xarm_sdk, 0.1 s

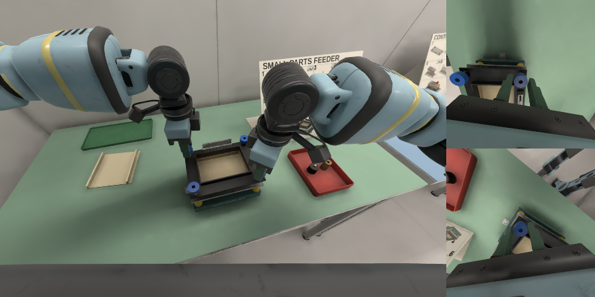R 397 -97 1008, 0 0 -100, -87 49 0, 31. L 470 101 1010, 1 1 -100, 100 7 1, 31. Base. Head 0 49. Camera 179 0 1338, 66 0 -75, 0 -100 0
right.set_servo_cartesian([397.0, -96.7, 1008.3, 180.0, 0.2, -119.1])
right.set_gripper_position(239)
left.set_servo_cartesian([470.0, 100.5, 1010.3, 179.3, -0.5, 94.0])
left.set_gripper_position(242)
base.move(0.0, 0.0, 0.0)
head.move(-0.1, 48.6)

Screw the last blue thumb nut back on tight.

right.set_servo_cartesian([397.2, -96.7, 1008.3, 180.0, 0.2, -124.9])
left.set_servo_cartesian([470.1, 100.4, 1010.0, 179.2, -0.5, 88.2])
base.move(0.1, -0.1, 0.0)
